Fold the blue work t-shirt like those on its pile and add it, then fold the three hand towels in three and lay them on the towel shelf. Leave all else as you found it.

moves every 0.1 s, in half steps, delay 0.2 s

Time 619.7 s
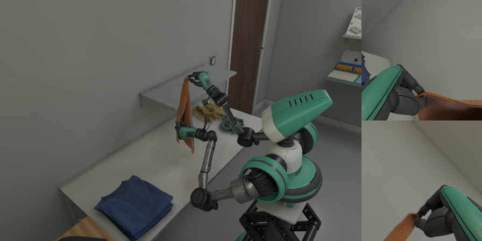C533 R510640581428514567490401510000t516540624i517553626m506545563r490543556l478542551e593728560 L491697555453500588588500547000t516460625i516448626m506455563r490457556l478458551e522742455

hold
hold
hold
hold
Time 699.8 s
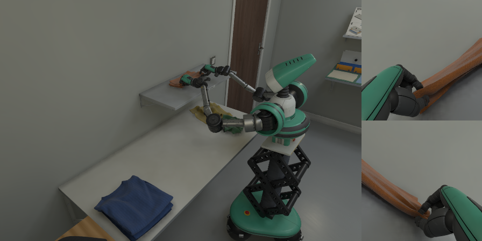C533 R537698738443572539440431540000t516542623i516560626m507545562r490543556l478542551e650728701 L499698692452573549550569448000t518458623i517440626m507455563r490457556l478458551e547713578

R485468511507500509500 L485466513509500509500
R483464516507500509500 L483464514511500509500
R481464516507500509500 L481464514509500509500
R479464516507500511500 L481462516509500509500
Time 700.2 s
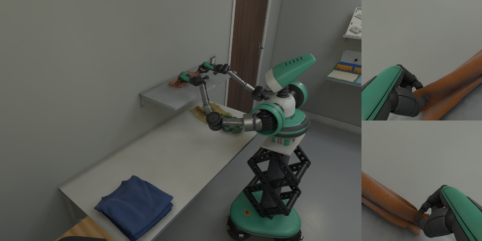C533 R534692741438567541444426538000t516543623i516560626m507545562r490543556l478542551e648725701 L496691694449567553547574451000t518457623i517439626m507455563r490457556l478458551e548712580

R480464518507500509500 L480462518509500507500
R480460518507500507500 L478460518507500505500
R480460518505500508500 L478460518507500505500
R480462518505500508500 L478462518507500507500
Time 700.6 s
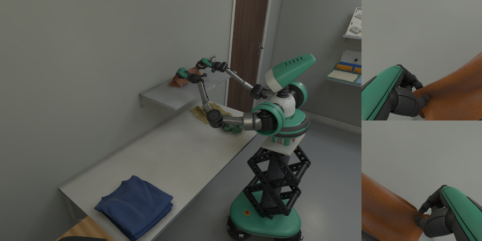C533 R530684744434561544449421534000t516543622i515560626m507545562r490543556l478542551e644720700 L491684698445561557542579456000t518457623i517439626m507455563r490457556l478458551e549709585

R478462518505500508500 L478464518507498507500e510470525
R478464520505500506500 L478462518507498505500e512468527
R478466518505500506500 L478464518507500505500
R480472518503500506500 L478470518
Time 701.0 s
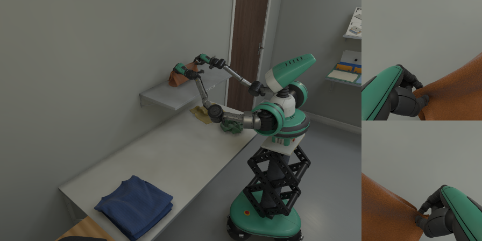C533 R525676748431556546453417531000t516543622i515560626m507545562r490543556l478542551e640713698 L486676702442556559539583459000t518457622i517439626m507455563r490457556l478458551e551704591

R478470518503500506500 L477470516504500504500
R480474518502502504500 L479472516504500504500
R481476514502500504500 L481476516
R483480514 L483480516502500504500
